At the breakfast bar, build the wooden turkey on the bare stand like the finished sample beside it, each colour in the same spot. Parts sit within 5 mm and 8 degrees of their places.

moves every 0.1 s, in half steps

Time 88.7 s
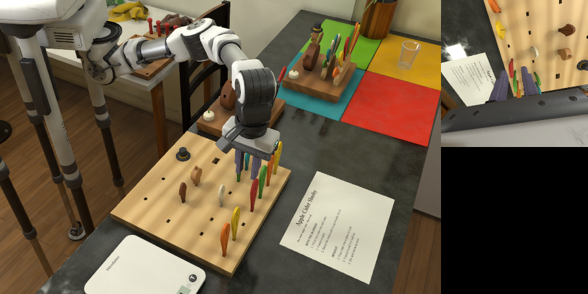C544 R514671404500600500412500548026e489635491

R471512404512500491500
R474520416509500494500
R483524444505500497500
R491526471
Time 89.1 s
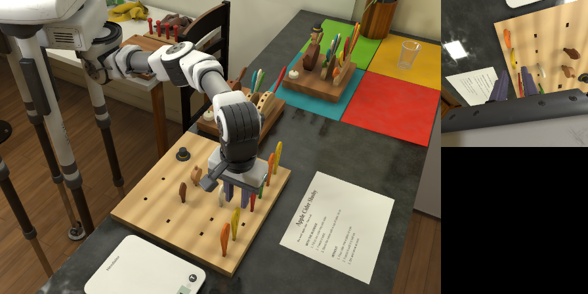C544 R509675389504600506412500548026e478639469

hold
R500506500
R500500500
hold
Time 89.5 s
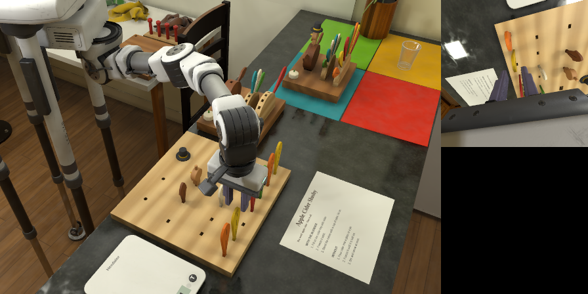C544 R509676389504600506412501548026e478640468

R500502500
R500514500
R500530500500502500500
R500544500
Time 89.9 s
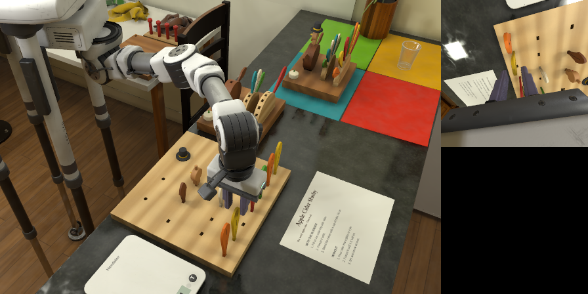C544 R509680389504600506413501549026e479641469

R500548500
R498542500
R498532500
R500518500
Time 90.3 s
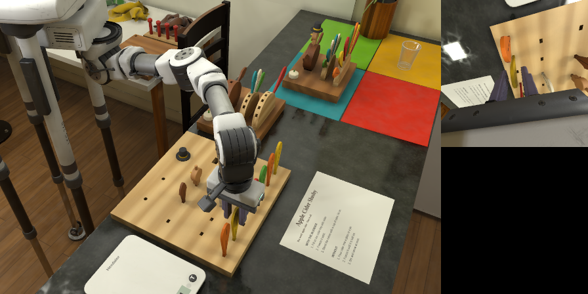C544 R509688389504600506413501549026e482645471

hold
hold
R500500500500500500474
hold
hold
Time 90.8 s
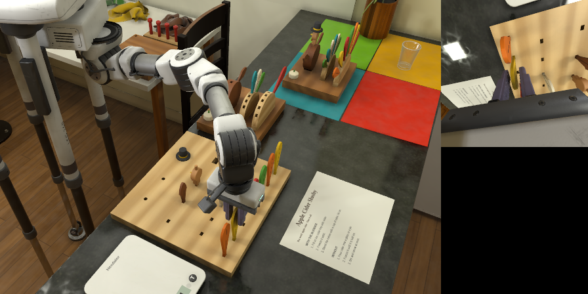C544 R509689389504600506413501549012e482645471

hold
hold
hold
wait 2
R500484500
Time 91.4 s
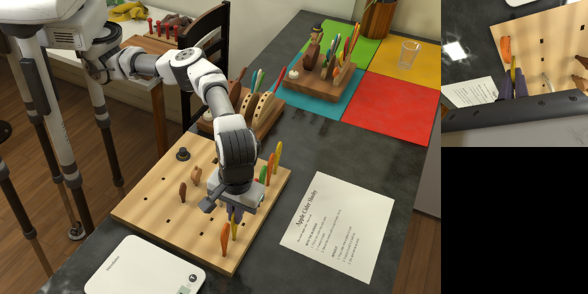C544 R509688389504600506413501549005e482645471

R500468502
R502456516497500503500
R505452538495500503500
R510454569493500504500
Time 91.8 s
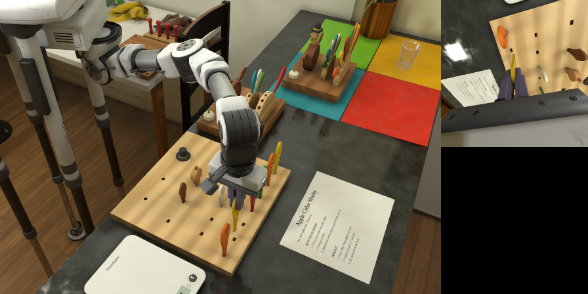C544 R510679394503600503413501549005e483641475

R516458593491500506500
R521464606488500509500
R525466607486500510500
R529470606485500508500
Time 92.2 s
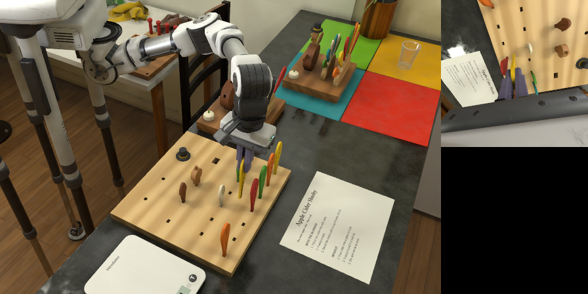C544 R515672415498600494413501549005e493635501

R531472606486500510500
R533474605484500510500
R537478604484500510500
R537480604484500510500
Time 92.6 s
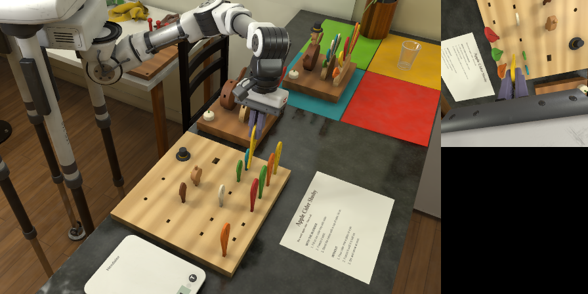C544 R522667437492598483413501549005e496636525

R537480604484500510500
R539480604482500510500
R539482604482500510500e488524587
R541486603484500510500e485522577
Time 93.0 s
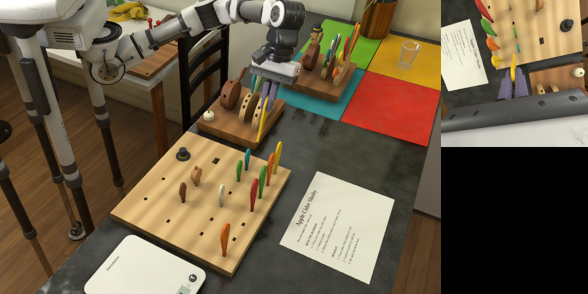C544 R530663459485594470413501549005e495641546

R539486604484500510500
R539488604484500510500
R539490606484500510500
R537494606484500510500
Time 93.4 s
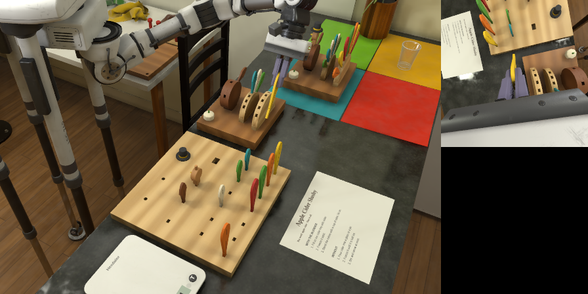C544 R539660481478589459413501549005e492646559

R537494606485500508500
R536498607487500507500e480506538
R532500608489500507500e479492532
R528506610491500506500e478500530
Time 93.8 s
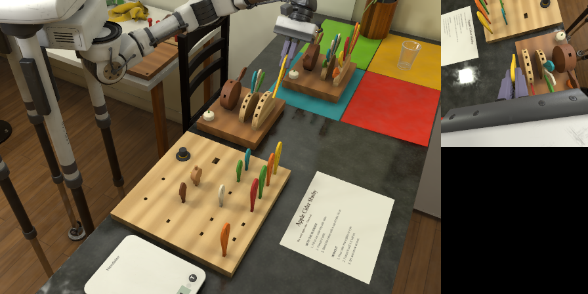C544 R546660504473583451413501549005e488649567

R523512608493500504500e480496527
R513524600e479498532
R503532582e481506531
R497534546500500500500
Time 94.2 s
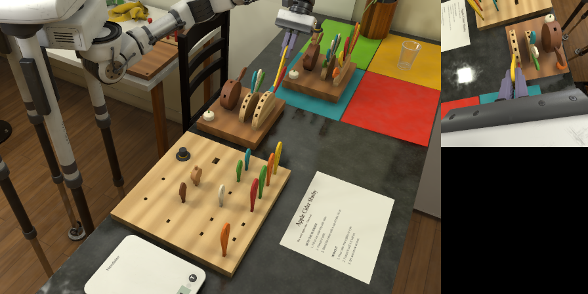C544 R549665523472581449413501549005e484649574

R493530516
R494516499
R498506499
hold
hold
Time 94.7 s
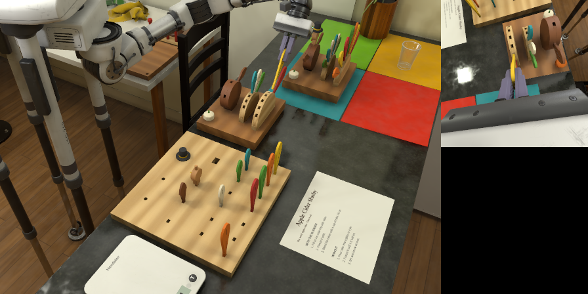C544 R548668523472581449413501549005e483652576

hold
R500502498
R497506497
R497508497
R497508495
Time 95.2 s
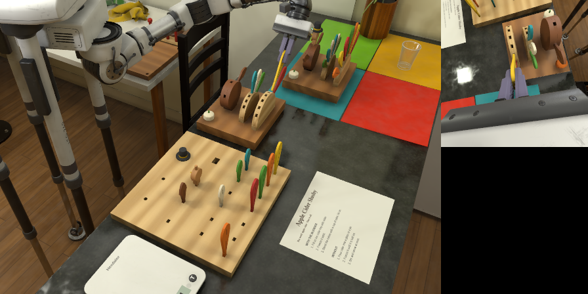C544 R548669523472581449413501549005e482652577

R497508495
R497508495
R497508495
R497508495
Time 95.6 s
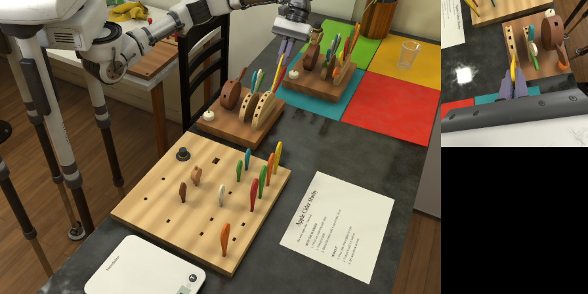C544 R547671521472581449413501549005e482653578

R497508495
R497508495
R497508495
R497508495
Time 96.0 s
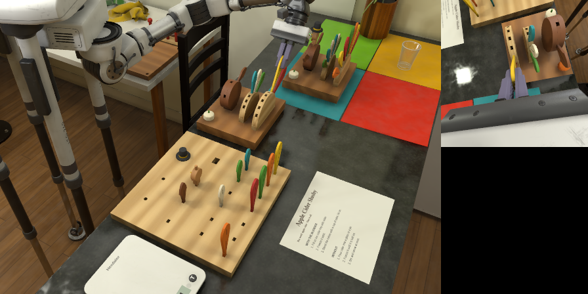C544 R546673520472581449413501549005e482654578

R499508494
R499508494
R497508495
R497508495
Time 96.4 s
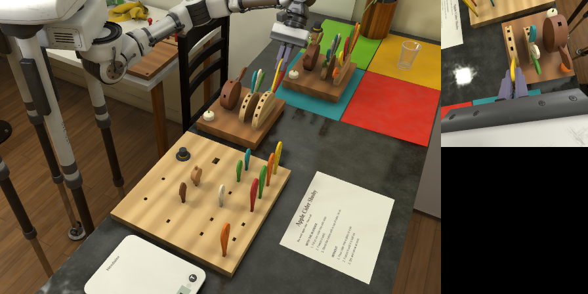C544 R546674519472581449413501549005e482655579

R497504497
hold
hold
R500502498500500500517
hold
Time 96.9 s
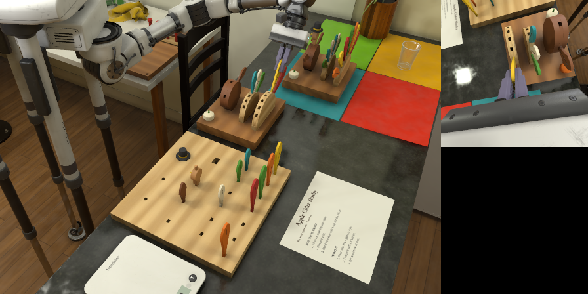C544 R546675519473581449413501548005e481655579

hold
hold
hold
hold
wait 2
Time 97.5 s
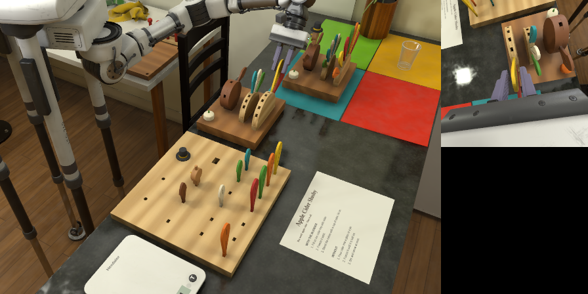C544 R546675519472581449413501548022e481656579

R500486500
R499474496
R491462469
R481460439500500500504
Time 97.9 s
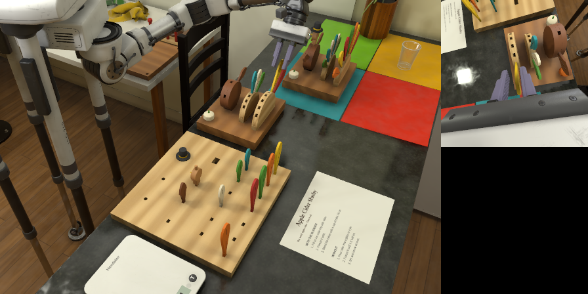C544 R544669515472581449413501549022e482653578

R475466413
R476476401502500500500e516476472
R479486396509500496500e518468463
R484494397519500491500e520460452
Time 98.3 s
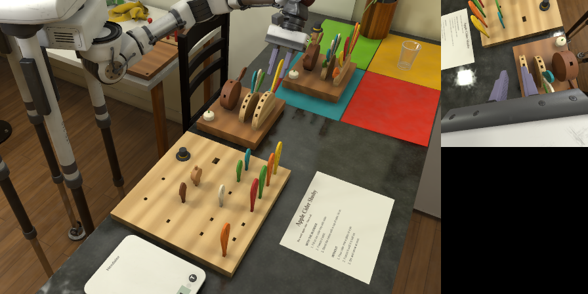C544 R539665494474584453413501549026e485648572

R487500400525500486500e521452442
R490504404529500483500
R493506409531500482500
R494506415533500482500
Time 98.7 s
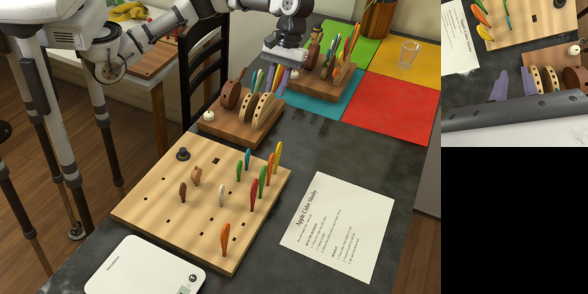C544 R537666474485595472413500549026e489638558

R495508417533500482500e524474410
R495508417533500482500e523482404
R496512415533500482500
R495512411533500482500
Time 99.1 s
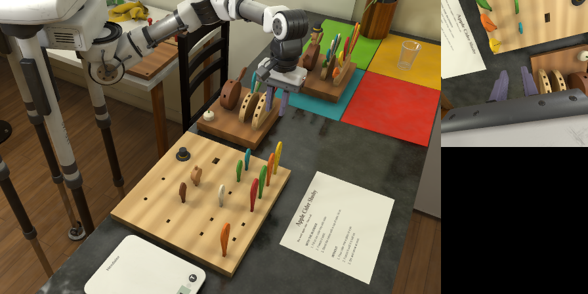C544 R536668457498600495413500549026e492632538

R492516405531500484500
R492518403527500485500
R491524410518500490500
R492526424509500494500
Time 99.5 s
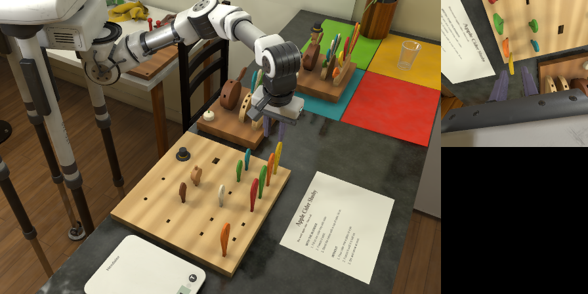C544 R534672437506599512413500549026e493631513

R494528450
R496524474
R498516492
R500506498
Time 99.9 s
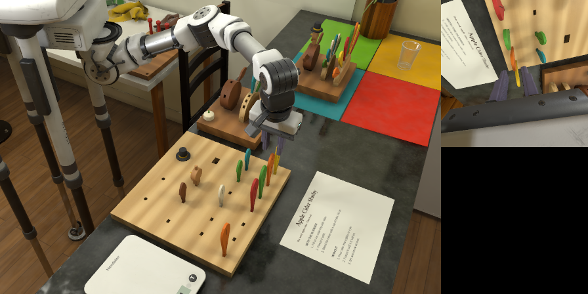C544 R533676432507599512413500549026e493634507

hold
hold
R500514500
R500530500
R502544501
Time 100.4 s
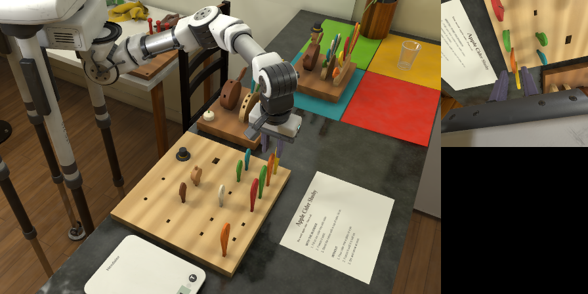C544 R533679432507599512413500548026e494635507

R502548500
R500544500500500498500
R498532500
R500518500
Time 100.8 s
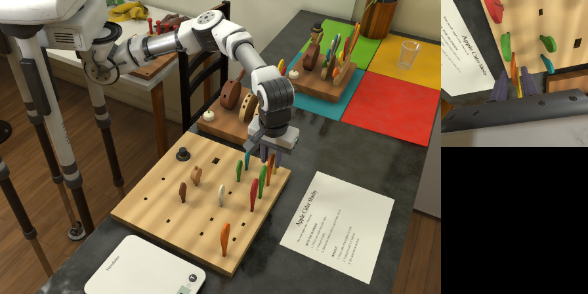C544 R533688432508599512413501548026e495638509

hold
hold
R498500500500500500474
hold
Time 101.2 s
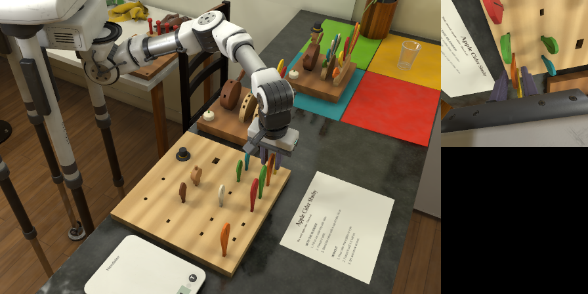C544 R533689432508599512413501548026e496638509

hold
hold
hold
hold
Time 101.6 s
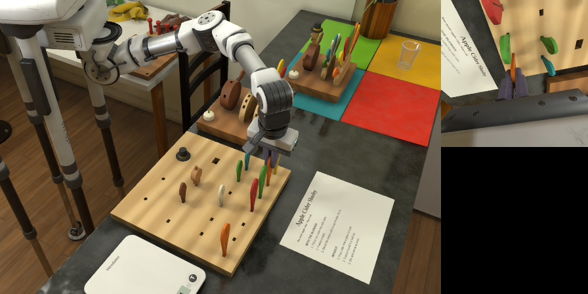C544 R533689432508599512413501548005e496638509

hold
hold
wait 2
R502484500
R500468502
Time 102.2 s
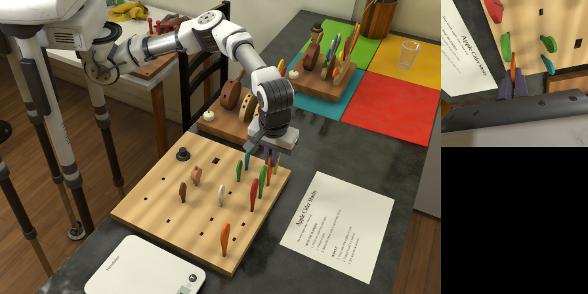C544 R533686432508599512412501548005e495638509

R491450514
R485442532498500500500
R481440560497500503500
R481448587493500506500e498486595
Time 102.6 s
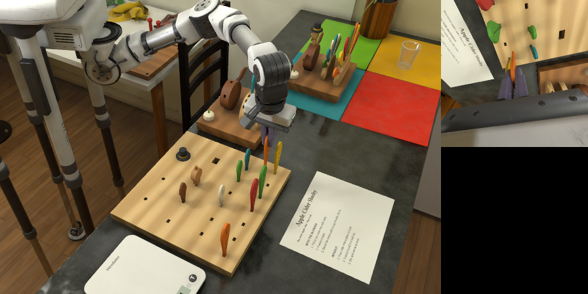C544 R530675441507599510413501549005e494632516

R491454603489500507500e499498609
R504456606487500507500
R515458605488500509500
R521462604486500510500
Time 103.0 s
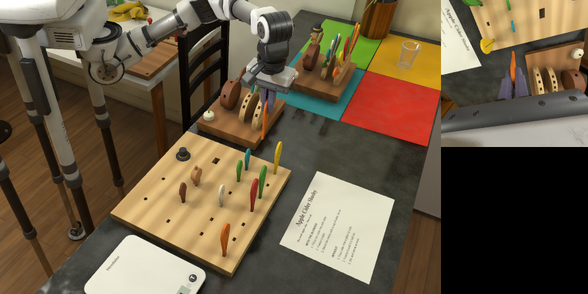C544 R532666463502600501413501549005e492631538

R527466605486500510500
R531466604486500510500
R533468603486500510500
R533474603485500508500
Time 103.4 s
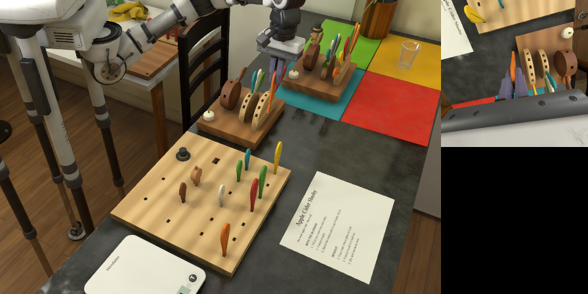C544 R538659485495599490413501549005e488634554

R532480608487500507500e474504555
R528486609489500507500e473504552
R516498603491500504500
R505512589495500503500
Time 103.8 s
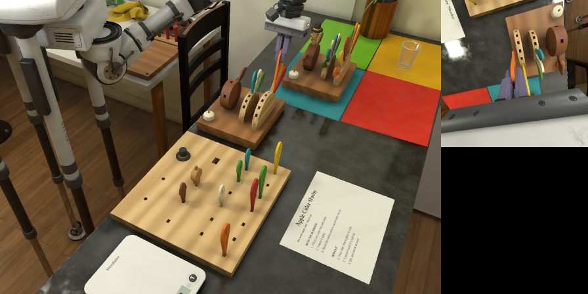C544 R543657506491598482413501549005e483636566

R498522560
R495524530
R496516509
hold
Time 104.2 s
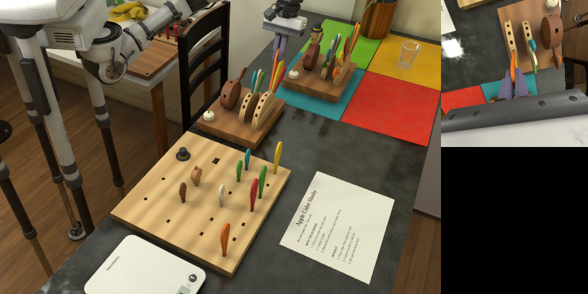C544 R542661513491598482413500549005e481639572

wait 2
R498502499
R498506499
R498508499
R498510499
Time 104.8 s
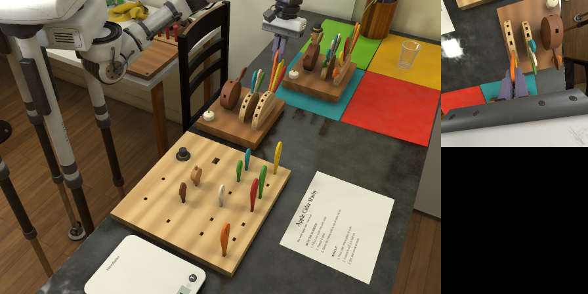C544 R542662512491598482413500549005e480639573

R497510497
R499510496
R499510496
R499510496
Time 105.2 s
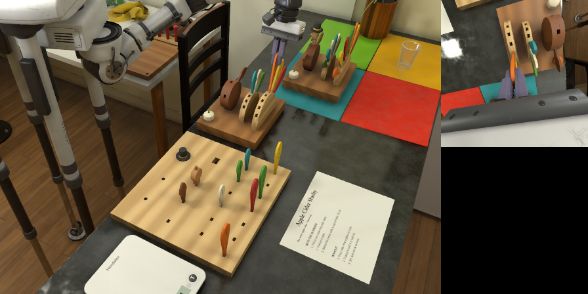C544 R542664512491598482413500549005e480640573

R498510499
R498510499
R498510499
R499508496
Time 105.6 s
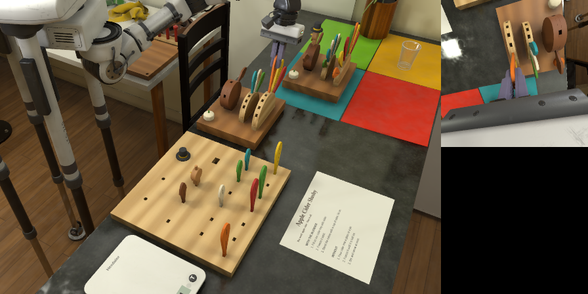C544 R541666511491598482413501549005e480641574

R499508496
R497510497
R497510497
R499510496
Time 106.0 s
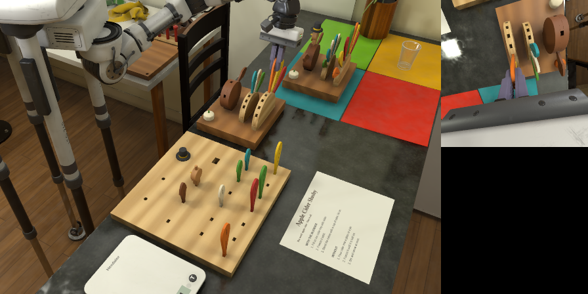C544 R541668510491598482413501549005e480642575

R500506498
hold
hold
R500502500500502500517
hold
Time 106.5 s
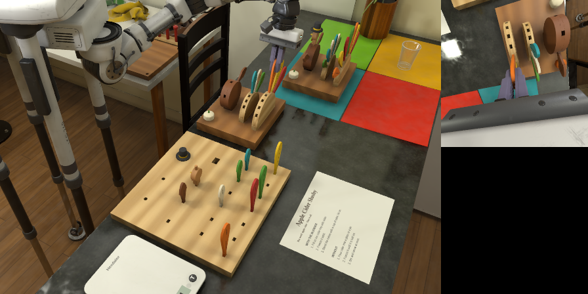C544 R541669510491598482413501549005e481643575

hold
hold
hold
hold
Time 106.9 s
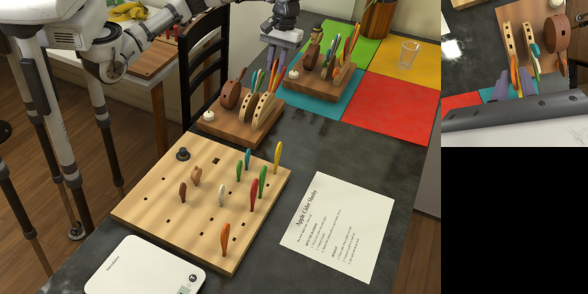C544 R541669510491598482413501549022e481643575

hold
hold
R499482496499492502500
R495466487499482504500
R480456459500466508500
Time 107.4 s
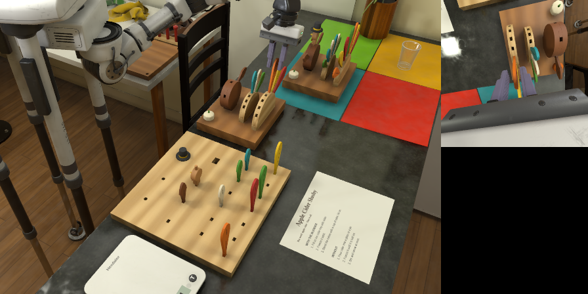C544 R540665508490598481409499542022e481641574

R465454428499450515504
R454466410498438519500
R450480409499432523500
R449492413500428525500e503486485
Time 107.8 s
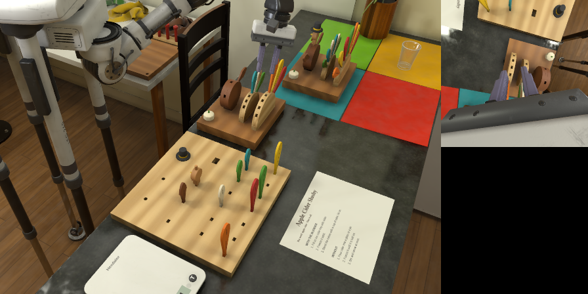C544 R530659490486596475401485498026e481634568

R450498419500426525500e512506489
R451504423500428527500e516516490
R452508427501428529500e518522490
R452510429501430531500e520526489
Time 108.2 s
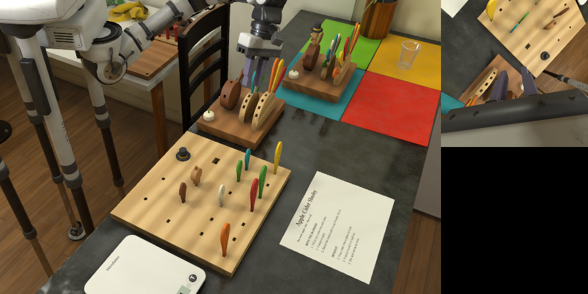C544 R519660475483593468420468450026e483636566

R455512432503430530500e518518488
R456514434503430532500e515514486
R454516435504432534500e513512487
R454518435504432536500e515514484
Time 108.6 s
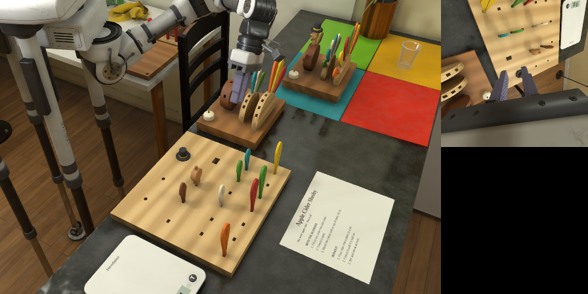C544 R510663461479590461462456419026e487639563

R454518435506432535500e514512482
R454520435507434537500
R454520435507434539500e508496482
R451522433507434539500e511502479
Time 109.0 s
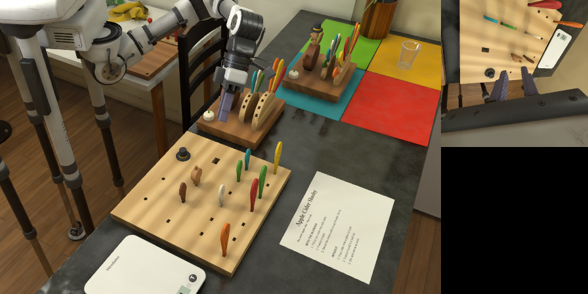C544 R500667447475586455517458411026e489639559

R449526432508436541500e512500474
R448530428508438543500e517508469
R446530427510438543500e518506465
R442536421510440543500e522514456
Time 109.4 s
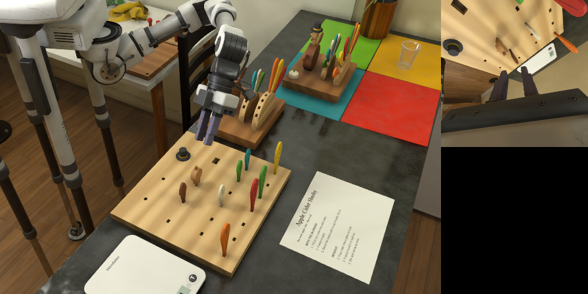C544 R488674432472581449564476427026e492640552

R441542417510442543500e518502453
R446548420509452537500e514494445
R455548432507464529500
R471542455504480516500
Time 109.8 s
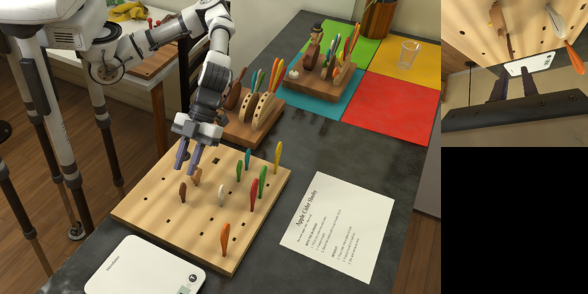C544 R478683417469577444587499450026e495640541

R484532477501492506500
R494518493
R500506498
hold
hold
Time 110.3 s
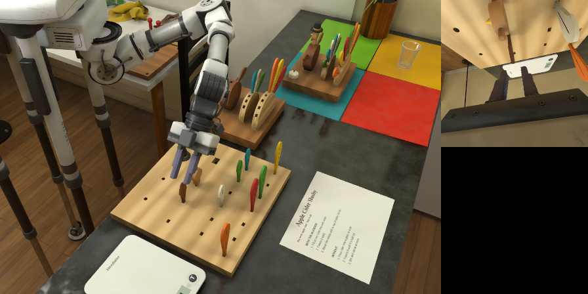C544 R476687415469577444588500452026e496640539

R502512501
R502526501
R502540500498500499500
R502544500
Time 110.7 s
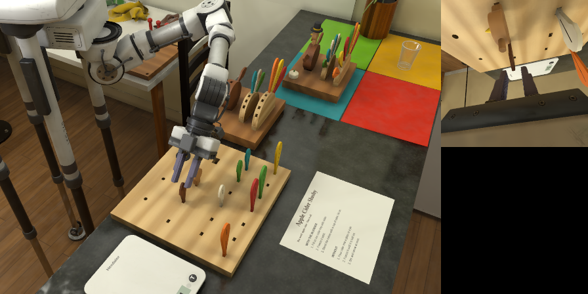C544 R477691415470577443588499452026e496642539

R500540500
R500530500
R500516500
hold
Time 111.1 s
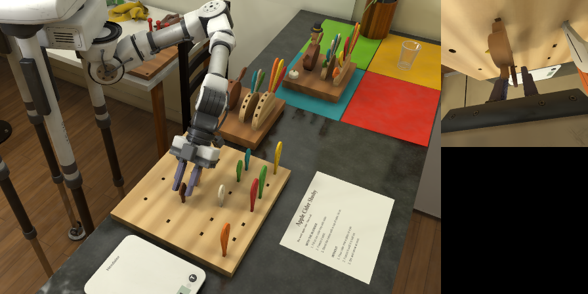C544 R477698415470577443588499452026e497644539

R500500500
R500500500500500500474
hold
hold
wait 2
